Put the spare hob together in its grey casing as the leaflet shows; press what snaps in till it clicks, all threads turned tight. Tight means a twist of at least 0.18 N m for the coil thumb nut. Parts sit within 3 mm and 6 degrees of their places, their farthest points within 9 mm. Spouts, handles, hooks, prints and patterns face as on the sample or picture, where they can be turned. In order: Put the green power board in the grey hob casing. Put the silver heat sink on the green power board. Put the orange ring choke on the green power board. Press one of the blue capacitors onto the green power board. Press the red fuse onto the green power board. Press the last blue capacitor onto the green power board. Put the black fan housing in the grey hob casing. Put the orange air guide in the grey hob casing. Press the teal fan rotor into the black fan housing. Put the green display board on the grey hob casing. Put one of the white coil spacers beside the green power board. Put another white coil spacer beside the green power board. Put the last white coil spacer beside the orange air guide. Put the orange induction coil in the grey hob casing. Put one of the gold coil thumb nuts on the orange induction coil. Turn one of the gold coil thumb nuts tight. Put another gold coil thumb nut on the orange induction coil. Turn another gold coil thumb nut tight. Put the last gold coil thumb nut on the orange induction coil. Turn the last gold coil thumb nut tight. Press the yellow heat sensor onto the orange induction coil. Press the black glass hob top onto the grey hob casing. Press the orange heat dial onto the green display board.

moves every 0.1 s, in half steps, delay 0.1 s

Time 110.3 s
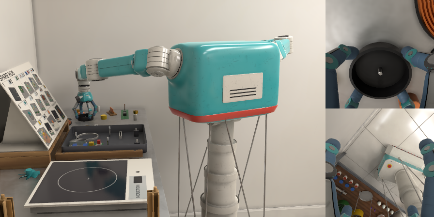C513 R586590737499600500509500400126t500427623i572500623m500572623r428500623e658529726 L398615699500600500419500441076t500546623i545500623m500456623r455500623e428548635

L500462496
L502444490
L507434477
L512434450500496500500
L518446425500492500500
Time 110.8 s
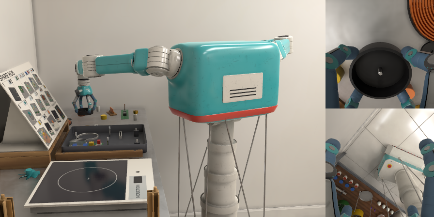C513 R586590737499600500509500400126t500427623i572500623m500572623r428500623e658529726 L398605697500600500419500441076t500546623i545500623m500456623r455500623e425543630

L521470408500492500500
L524486402499492498500
L525494399499490498500
L524496398499490498500
L526496397499490498500
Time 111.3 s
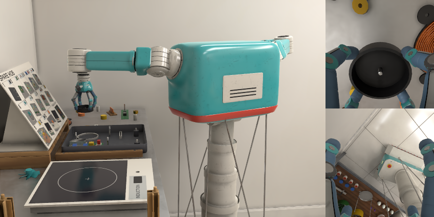C513 R586590737499600500509500400126t500427623i572500623m500572623r428500623e658529726 L404598673500600500424499435076t500546623i545500623m500456623r455500623e417535603

L526496397499490498500
L526496397499490498500
L524498398500490500500
L525498399500490500500
L524498398499490498500
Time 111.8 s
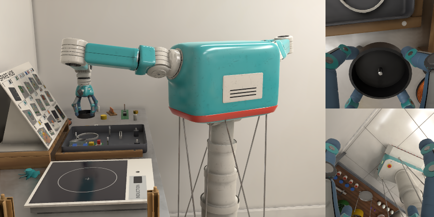C513 R586590737499600500509500400126t500427623i572500623m500572623r428500623e657529726 L410598646500600500431500428076t500546623i545500623m500456623r455500623e419524578

L522502403499492498500
L520510413499492498500
L517524430
L513536447500498500500
L508538470500498500500
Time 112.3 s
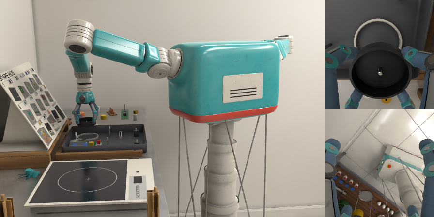C513 R586590737499600500509500400126t500427623i572500623m500572623r428500623e658529726 L416601622500600499436500423076t500546623i545500623m500456623r455500623e429510562

L503534488
L501520497
L500506500
hold
hold
